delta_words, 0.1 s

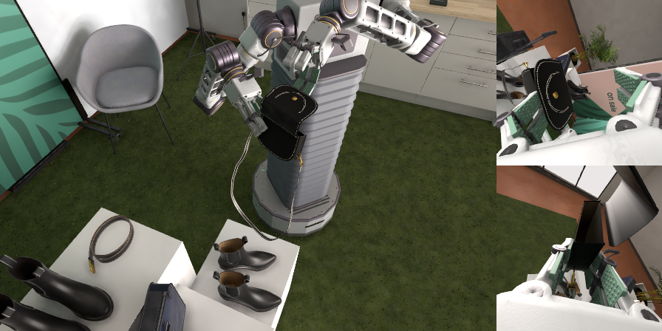R 31 598 643, 50 51 -70, -68 -27 -68, 31. L 104 445 625, -51 42 -75, -23 -91 -35, 112. Camera 1021, -2 77 64, 100 2 0

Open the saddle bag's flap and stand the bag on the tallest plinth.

R right 0 tipaway 0 close 2 L left 10 up 21 near 10 tipaway 0
